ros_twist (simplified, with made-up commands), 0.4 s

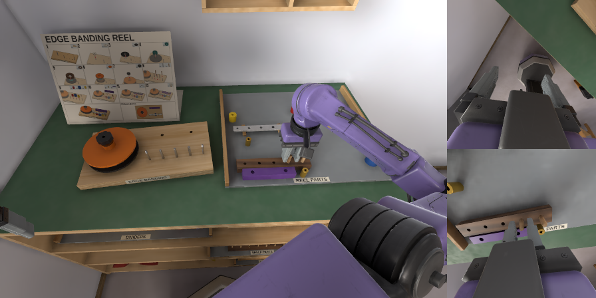R 330 -407 862, 0 0 -100, -49 -87 0, 25. L 428 276 951, 0 0 -100, 0 -100 0, 94. Base. Head -31 52. Camera 114 -39 1381, 52 -32 -79, -52 -85 0

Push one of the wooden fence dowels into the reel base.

right_twist: {linear: {x: 0.000, y: 0.000, z: 0.000}, angular: {x: 0.00, y: 0.00, z: 0.00}}
right_gripper: {position: 0.000}
left_twist: {linear: {x: 0.000, y: 0.000, z: 0.000}, angular: {x: 0.00, y: 0.00, z: 0.00}}
left_gripper: {position: 0.094}
cmd_vel: {linear: {x: 0.000, y: 0.000}, angular: {z: 0.000}}
head: {pan: 0.00, tilt: 0.00}
